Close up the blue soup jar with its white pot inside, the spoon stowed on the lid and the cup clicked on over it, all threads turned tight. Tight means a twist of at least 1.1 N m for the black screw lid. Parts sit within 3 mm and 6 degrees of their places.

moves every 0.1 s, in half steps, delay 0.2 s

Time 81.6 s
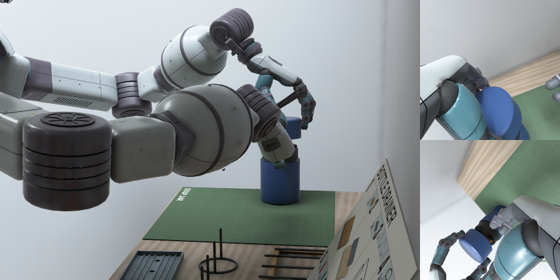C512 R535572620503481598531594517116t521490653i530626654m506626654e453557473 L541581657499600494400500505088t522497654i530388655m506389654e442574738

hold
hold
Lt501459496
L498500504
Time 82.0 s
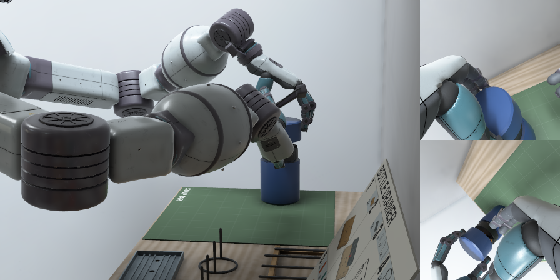C512 R535572620503481598531594517116t521490653i530626654m506626654e453556472 L541581658500600500400500505088t522497654i530388655m506389654e444573736

L496502514
L496504518
hold
hold
hold
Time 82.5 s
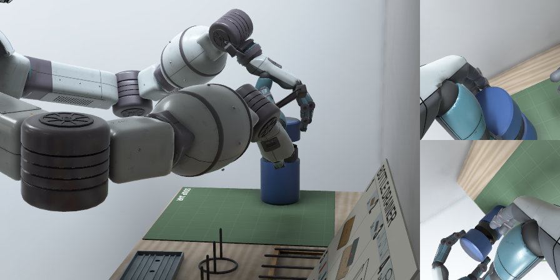C512 R535572619503481598531594517116t521490653i530626654m506626654e453556472 L541582660500600500400500505088t521497654i530388655m506389654e442573738

hold
L500518500
L500538500
L500548500
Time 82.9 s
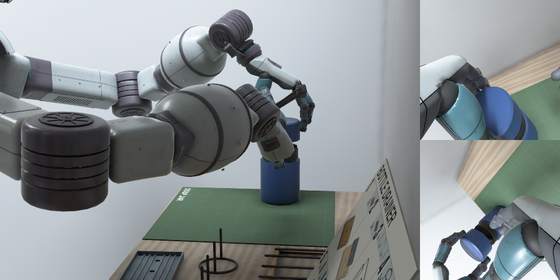C512 R535572619503481598531594517116t521490653i530626654m506626654e453556472 L541582660500600500400500505088t521497654i530388655m506389654e442574738

L502544500
L502538500
L500532500
L500516500
